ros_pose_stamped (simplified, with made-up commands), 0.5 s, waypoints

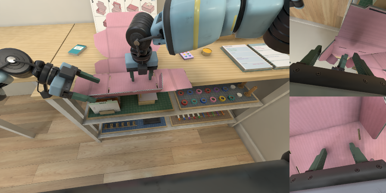R 587 -34 816, 18 0 -98, 1 -100 0, 64. L 524 151 835, 0 -79 -62, 100 0 -1, 88. Base. Camera 228 -8 1161, 59 -7 -80, -11 -99 0
right_pose: {position: {x: 0.5872, y: -0.0344, z: 0.8165}, orientation: {x: -0.996, y: -0.007, z: -0.093, w: 0.001}}
right_gripper: {position: 0.0643}
left_pose: {position: {x: 0.5236, y: 0.1507, z: 0.8349}, orientation: {x: 0.634, y: 0.637, z: -0.312, w: 0.307}}
left_gripper: {position: 0.0876}
base: {forward: 0.0000, left: 0.0000, turn_left: 0.000}

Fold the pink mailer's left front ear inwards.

right_pose: {position: {x: 0.5872, y: -0.0345, z: 0.8126}, orientation: {x: -0.996, y: -0.007, z: -0.091, w: 0.001}}
left_pose: {position: {x: 0.5795, y: 0.1371, z: 0.8338}, orientation: {x: 0.634, y: 0.638, z: -0.311, w: 0.307}}
left_gripper: {position: 0.0875}
